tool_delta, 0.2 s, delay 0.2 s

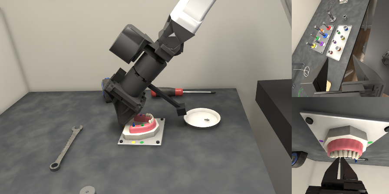R -90 343 544, -67 73 11, -16 0 -99, 4. L 158 164 -124, -45 70 55, 89 34 30, 75. Camera 370, -4 45 89, 100 9 0

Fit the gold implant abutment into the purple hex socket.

R500500495500503500499
